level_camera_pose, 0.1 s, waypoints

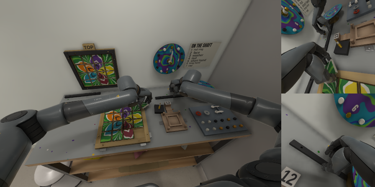R 228 502 535, 1 100 0, -13 0 99, 29, tips 17 25 123, 26 69 125, 6 70 124, -13 40 67. L 25 487 422, 0 100 2, -73 1 -68, 42, tips 17 -12 124, 26 -72 125, 6 -68 125, -13 -40 59. Base. Camera 547, 0 69 72, 100 0 0
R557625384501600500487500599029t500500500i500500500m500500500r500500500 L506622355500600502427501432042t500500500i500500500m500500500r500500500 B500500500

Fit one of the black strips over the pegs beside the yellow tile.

R557626384501600500487500599028t500499500 L504622333500600500409500458028t501488499i499508499m500505498r500499498
